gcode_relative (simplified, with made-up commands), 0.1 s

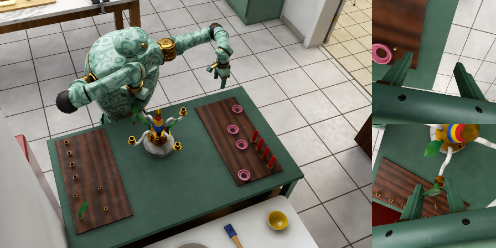R 431 -148 309, 0 -1 -100, 87 49 -1, 34. L 394 398 123, 0 0 -100, -96 27 0, 70. Base. Camera 1358 -664 1509, -47 41 -78, 62 79 4

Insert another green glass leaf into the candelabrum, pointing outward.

T1 G91 G1 X-4.2 Y22.8 Z-4.5 A0.2 B0.0 C2.4 S24.9
